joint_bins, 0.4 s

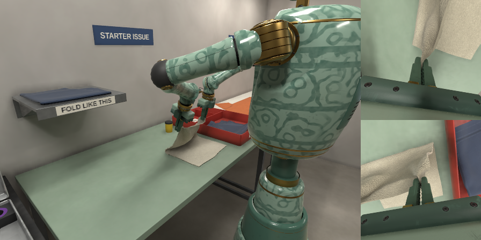R joints 82 23 -111 87 88 -72 93, 489 -110 167, 20 1 -98, 0 -100 -1, 5. L joints 75 29 -104 96 73 -77 13, 481 119 168, 33 0 -94, -94 0 -33, 3. Torso joints 481. Base. Camera -193 850 554, 63 -70 -32, -75 -67 -1

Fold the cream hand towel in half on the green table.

118 129 122 134 118 132 137 16 113 130 121 141 100 126 152 2 128 128 128 128
